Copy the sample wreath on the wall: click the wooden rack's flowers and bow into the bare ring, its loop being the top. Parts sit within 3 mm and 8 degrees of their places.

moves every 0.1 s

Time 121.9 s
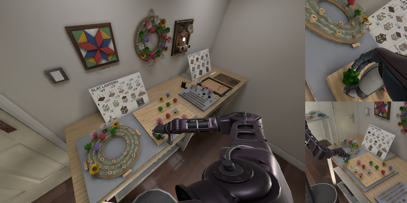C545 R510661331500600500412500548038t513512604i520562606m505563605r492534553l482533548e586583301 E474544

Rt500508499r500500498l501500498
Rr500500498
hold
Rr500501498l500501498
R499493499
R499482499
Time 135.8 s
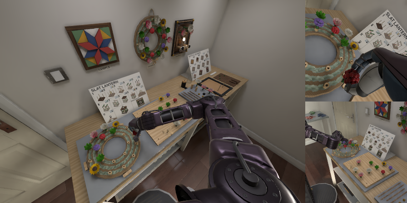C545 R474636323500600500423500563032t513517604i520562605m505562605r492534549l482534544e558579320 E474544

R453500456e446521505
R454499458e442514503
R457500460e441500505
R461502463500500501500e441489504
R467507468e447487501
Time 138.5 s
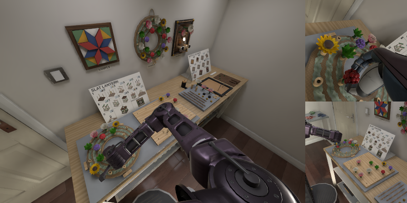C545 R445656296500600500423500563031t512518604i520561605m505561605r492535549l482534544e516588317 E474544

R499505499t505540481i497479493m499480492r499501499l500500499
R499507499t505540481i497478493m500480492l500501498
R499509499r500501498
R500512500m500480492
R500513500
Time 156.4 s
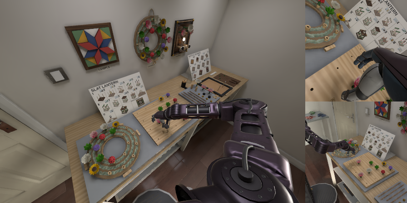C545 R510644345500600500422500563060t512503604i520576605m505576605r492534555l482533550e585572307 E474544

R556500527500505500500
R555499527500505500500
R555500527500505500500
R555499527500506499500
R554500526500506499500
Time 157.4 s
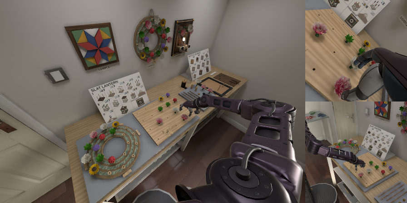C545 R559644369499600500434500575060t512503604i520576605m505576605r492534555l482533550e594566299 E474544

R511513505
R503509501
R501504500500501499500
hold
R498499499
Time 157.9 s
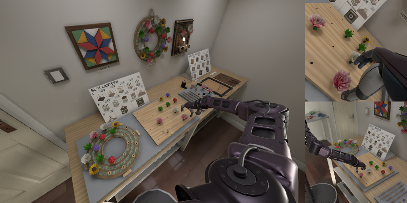C545 R563648370500600500435500576060t512503604i520576605m505576605r492534555l482533550e592569299 E474544

hold
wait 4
R498499499
hold
hold
hold
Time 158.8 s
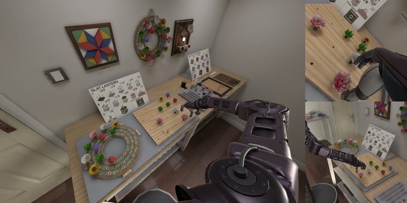C545 R562648370500600500435500576060t512503604i520576605m505576605r492534555l482533550e592569299 E474544

R499513499
R499525499t500506500i500494500m500495500e490514507
R498528499e489516507
R499520500t500501500i500499500m500499500e491513505
R499510499t500506500i500497500m500498500r500500499l500500499
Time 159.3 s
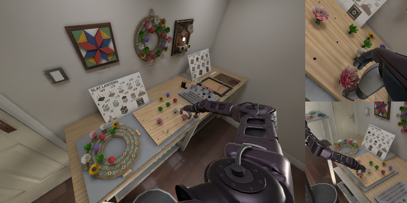C545 R562657370500600500434500576051t513507604i520571605m505572605r492534555l482533550e589574301 E474544

Rt500501500i500499500m501500500r500500501l501500500
Rt500505500i500497500m500497500r500500499l500500499
Rt500499500i500499500m500495500r500500501l501500500
hold
Rt500501500m501500500
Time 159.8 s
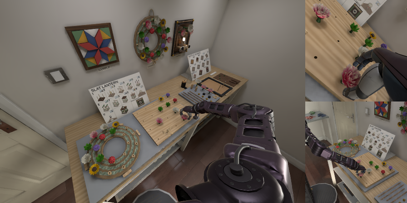C545 R562658370500600500435500576048t512508604i520570605m505569605r492534556l483533550e589575302 E474544

Rt500508500i500497500m500499500r500500499l500500499
Rt501510500i500496500r500500497l500500498
Rm500497500
Rr500500497l500500498
Rt500506499i499495500m500496499l500500498
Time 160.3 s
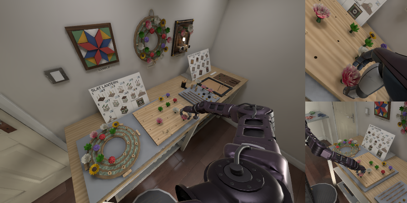C545 R562658370500600500435500576046t513511605i520570605m506570605r492533552l482533547e589575302 E474544

Rr500500498
Rt500507499r500501498l500501498
R499493499
R499482499
R499469499
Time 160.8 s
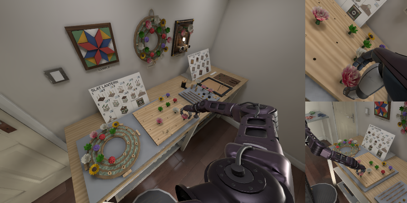C545 R562655370500600500435500576046t512510604i520569605m505569605r492534550l482534545e590573301 E474544

R499461499i500496500m500498500r500501499l500501499
R496457498
R490456497
R480463493
R470474490
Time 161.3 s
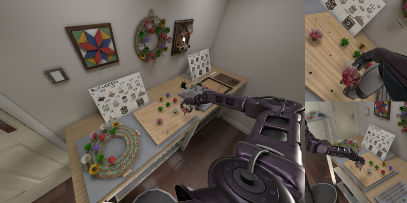C545 R558636369501600500435500576046t512510604i520569605m505569605r492535549l482535544e595563297 E474544

R460485486
R450493484
R444497482
R442499481500500501500
R441499480e486504516
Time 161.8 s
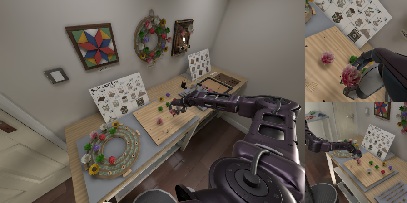C545 R534633361500600500435500576046t512510604i520569605m505569605r492535549l482535544e593563299 E474544

R440500480e482506519
R441499481
R440500480
R441500480
R441500480
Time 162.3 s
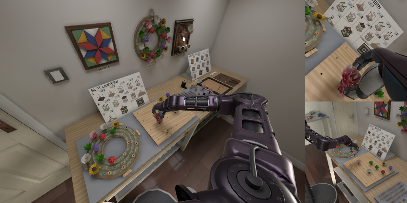C545 R507633352500600500435500576046t512510604i520569605m505569605r492535549l482535544e583567309 E474544

R441499480
R441500480
R444500481
R448500483e459512516
R453502485e460510513
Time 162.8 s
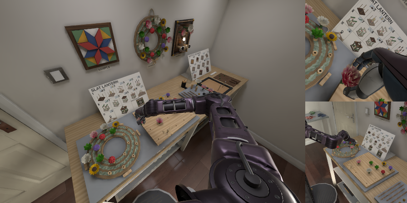C545 R483633344500600500435500576046t512510604i520569605m505569605r492535549l482535544e564575319 E474544

R459507486e463512509
R467515488t502507500e469514505
R476522491
R486525494
R493523496
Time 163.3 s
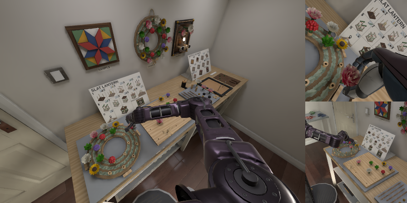C545 R469641340500600500435500576046t514510605i520569605m505569605r492535549l482535544e550582321 E474544

R497515498
R500507499
Rt499507499
hold
hold
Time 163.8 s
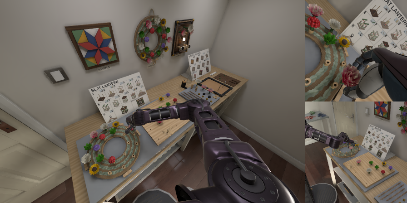C545 R468645340500600500435500576046t513510604i520569605m505569605r492535549l482535544e549584320 E474544

R499508497
R499515496
R500517496
R500513498
R500510499
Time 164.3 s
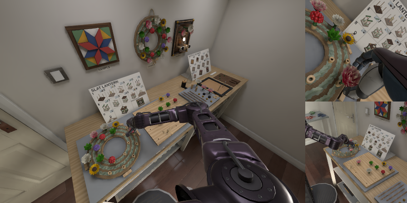C545 R468651339500600500435500576046t512510604i520569605m505569605r492535549l482535544e549587319 E474544

R499508500
R499505499
hold
R500500499
hold
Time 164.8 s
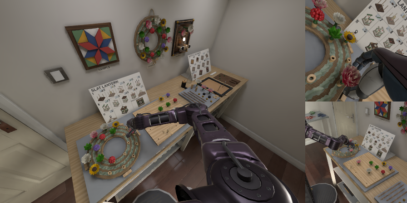C545 R468653339500600500435500576046t512510604i520569605m505569605r492535549l482535544e548589318 E474544

hold
hold
R499502499t501509499i499495499m500496499
R499504499t502518498i499490499m500491498
R499505499t503527494i499486498m499487497r500500499
R499504499t503528494i499486498r500501499l500500499
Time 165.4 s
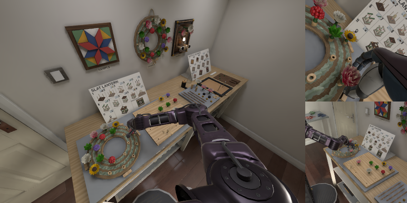C545 R468654339500600500435500576044t513511604i520568605m505568605r492535549l482535544e548589318 E474544

R499506499t503529493i499485498m500487497r500501498
R499509499
R499512499
R499513499
hold
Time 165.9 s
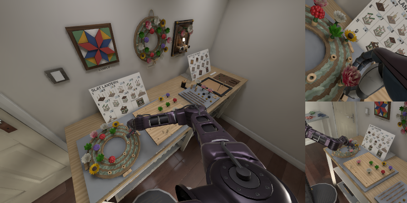C544 R467655340499600501435499576044t512511604i520568605m505567604r492536547l482535543e547590319 E474544

hold
R499503499e500498501
R499495499e501493503
R499494499
hold
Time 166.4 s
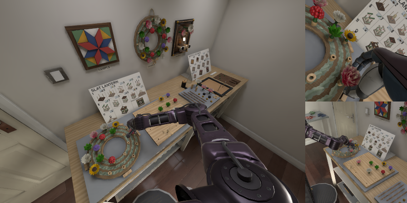C545 R468654339500600500435500576044t512511604i520568605m505567605r492536547l482535543e548589318 E474544

hold
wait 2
Rt502527493
R499501499t501514498i499494499m500494499
R499502499t500499500i500501500m500501500
R499502499t500498500i500503500m500502500
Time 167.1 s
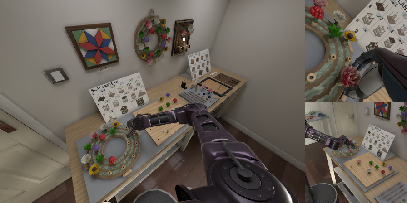C545 R468655339500600500435500576046t512510604i520568605m505568605r492536547l482535543e548589318 E474544

R499499498t500496500i500504500m500504500
R499495498t501492500i500508500m500509500r500500501l500500501
R500490499t501496500i500502500m500505500
R503482500500498500500t500488500i500512500m500514500r500498505l501498504
R508476500500495500500t500486498i500512500m500514500r500499503l500499503
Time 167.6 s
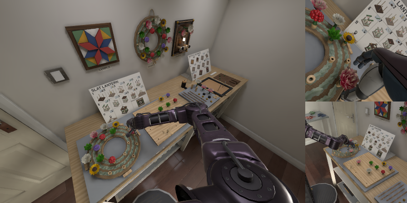C545 R468652339500600500434500576060t513502605i520575605m505576605r492536548l481535544e549587319 E474544

R516476501500488500500t500489498r500498504
R523481501500483499500i500505499r500498503l500500501
R527489501500480499500r500499503l501500501
R528496501500479500500r500500502l501499503
R528500501500479500500l500500501
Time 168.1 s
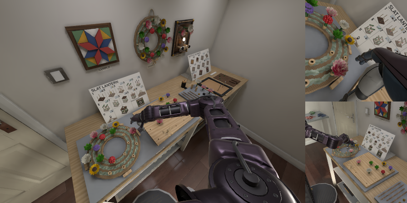C545 R478644340500600500417500555080t512490603i520589605m505589605r492533554l482533548e561578319 E474544

R528500502500479500500l500500502
R528499502499479500500
R528499502499479500500e515474499
R528499503500479500500
R528500503501480499500
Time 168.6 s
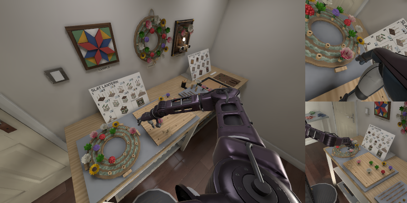C545 R492644341500600500403500524080t512489603i520589604m505589605r492533555l482533550e569567318 E474544

R528500502500479499500
R528500501500479499500
R528499501500478500500
R528500501500478500500
R527500501500478500500
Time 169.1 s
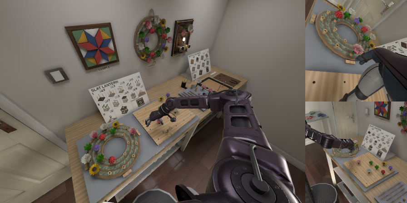C545 R506644343500600500401500490080t512489603i520589604m505589605r492533555l482533550e576568314 E474544

R528500502500479500500
R528499502500479500500
R528500502500479500500
R528503502500479499500
R527507502500480499500e495502503
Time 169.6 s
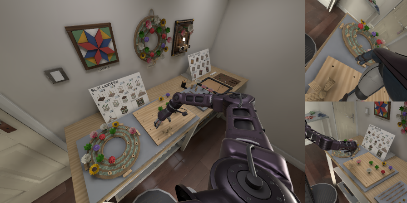C545 R519644344500600500410500457080t512489603i520589604m505589605r492533555l482533550e578570312 E474544

R523516501500482499500
R516523501500486500500
R509525500
R503520500
R501511499
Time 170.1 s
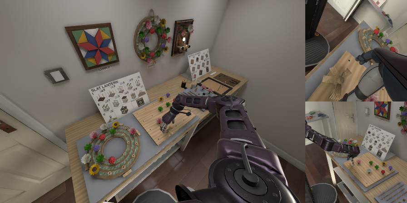C545 R527654345499600500420500440080t512489603i520589604m505589605r492533555l482533550e573575314 E474544

hold
R499500499
hold
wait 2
R500502499
R500513499
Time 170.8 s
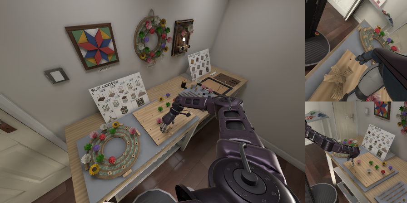C545 R527655345500600500420500440080t512489603i520589604m505589605r492533555l482533550e573576314 E474544

R499525498
R499526499
R499520499
R500510499
R500504498
